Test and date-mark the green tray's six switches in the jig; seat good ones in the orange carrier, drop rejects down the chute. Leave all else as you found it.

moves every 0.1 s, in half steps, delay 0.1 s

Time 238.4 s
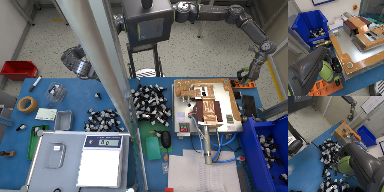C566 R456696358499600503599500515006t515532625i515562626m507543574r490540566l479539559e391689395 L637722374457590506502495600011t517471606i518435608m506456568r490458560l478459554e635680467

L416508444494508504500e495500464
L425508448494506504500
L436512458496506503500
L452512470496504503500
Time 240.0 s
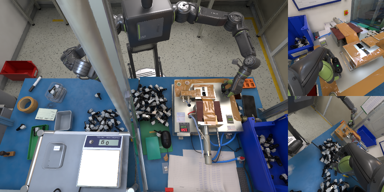C566 R456696358500600503599500514006t515532625i515562626m507543574r490540566l479539559e391689396 L615729358454589505509499600011t517471606i518435608m506456568r490458560l478459554e633683455

hold
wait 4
L499500502498500504500
L497504501499500506500
L498506499500498509500
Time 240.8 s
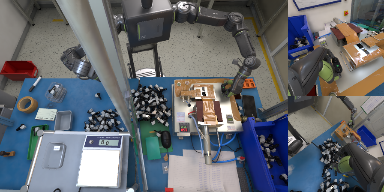C566 R456696358500600503599500515006t515532625i515562626m507543574r490540566l479539559e391689396 L615729358452588504509500600011t517471606i518435608m506456568r490458560l478459554e633683455

L498506499499498511500
L497506501497498510500
L497506501498500508500
L497508501500500509500
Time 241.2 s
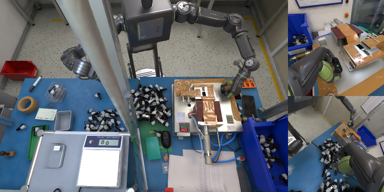C566 R456696358500600503599500515006t515532625i515562626m507543574r490540566l479539559e391689396 L614731358446584503508501600011t517471606i518435608m506456568r490458560l478459554e633685454

L496508500501498507500
L497508501
L499506502499500502500
hold
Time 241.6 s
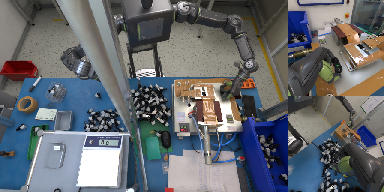C566 R456696358500600503599500515006t515532625i515562626m507543574r490540566l479539559e391689396 L614733357443582503507501600011t517471606i518435608m506456568r490458560l478459554e632687454

hold
L497498501
hold
hold
L499498502
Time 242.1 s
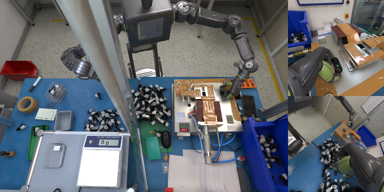C566 R456696358500600503599500515006t515532625i515562626m507543574r490540566l479539559e391689396 L614734357442582503508501600010t517471606i518435608m506456568r490458560l478459554e632687453

hold
hold
L499500502
L499502502
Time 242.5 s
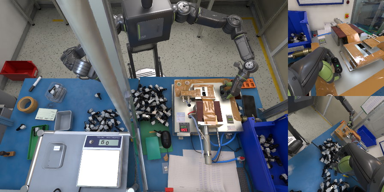C566 R456696358500600503599500514006t515532625i515562626m507543574r490540566l479539559e391689396 L614734357442582503508501600010t517471606i518435608m506456568r490458560l478459554e632687453

L499504502
hold
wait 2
Lt500498500i500504499
Lm500500499r500500499
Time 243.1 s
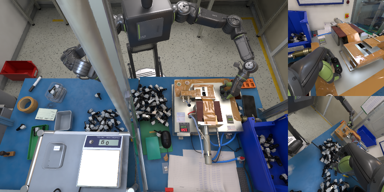C566 R456696358500600503599500515006t515532625i515562626m507543574r490540566l479539559e391689396 L614734357442582503508502600010t518471606i518436607m506456568r490458560l479459554e632687453

Lt500497500m500500498l500500499
Lr500500498
hold
Lt500499500i500501500m500500501r500499500
L498498504t500501500i500499500r500500501l500500501
Lt500504500i500497500
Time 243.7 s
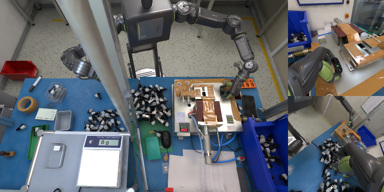C566 R456696358500600503599500515006t515532625i515562626m507543574r490540566l479539559e391689396 L614734357442582503508502600010t518471607i518436607m506456566r490458559l478459553e632687453

L497500505t499506500i499495500
L498498508t497517504i497483504m500500503r500501503l501501502
L500498509t497521513i497477516m500501505r500502504l501501504
L500498509t498528517i499484515m500500505r500502504l501501504
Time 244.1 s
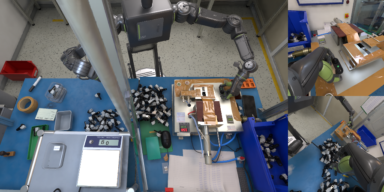C566 R456696358500600503599500515006t515532625i515562626m507543574r490540566l479539559e391689396 L614734358442582503508502600025t517481609i516425610m506456569r490459561l479460555e633687454

L499506511t499521513i500489512m500500504r500501503
L498518513t495513506i500490505l500500502
L498522513t489507500i499492502m500500502r500500502
L500520513t488501499r500499501
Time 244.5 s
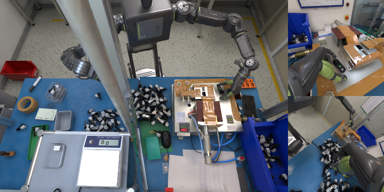C566 R455696358500600503599500515006t515532625i515562626m507543574r490540566l479539559e391689395 L614731359442581502507503600052t523500625i517410626m506456574r490460565l479461559e633686456

L501520512t490500500i498499499
L502516510t492497499
L505514509t493493500i499505501m500500499l500500499
L507512508t493490499i499509501m500500497r500500497l500500497
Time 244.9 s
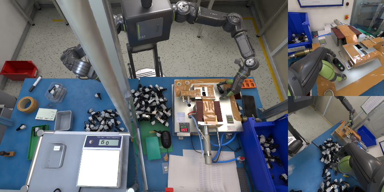C566 R455696358500600503599500514006t515532625i515562626m507543574r490540566l479539559e391689395 L614731360442581503507502600051t522497624i516407625m506456574r491460566l479461559e633686456

L508508506i499510501
L506508505m500500497
L505506504m500500497r499500497l501499498
hold
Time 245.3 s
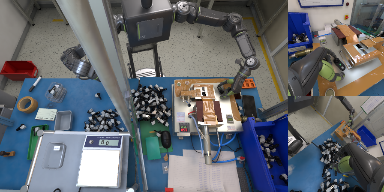C566 R455696358500600503599500515006t515532625i515562626m507543574r490540566l479539559e391689395 L615731360442581503508502600041t521491624i517412626m506456571r491460563l479461557e633686456

L505504504m500500497r500500497l501499498
L505496504m500500497r500499497l500500498
L503486504
L500474504m500500497l500500498e502486501
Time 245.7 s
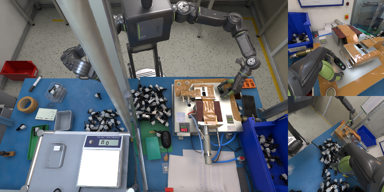C566 R456696358500600503599500515006t515532625i515562626m507543574r490540566l479539559e391689395 L616730361442582503508501600037t517488624i516416626m506456567r490459559l479460554e633686456

L498466504t499508499i500494498m500501507r500501506l500501505e502482501
L498472504
L497482501
L499488502m500499503r500500502
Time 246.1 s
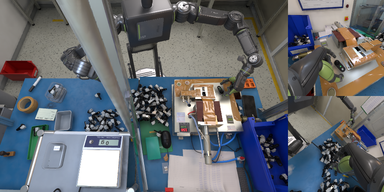C566 R456696358500600503599500515006t515532625i515562626m507543574r490540566l479539559e391689396 L616725361442582503508501600045t515494623i515411624m506457573r490460564l478461558e634683457

Lr500500502l500500501
L499498502t499500500
Lr500500501
hold
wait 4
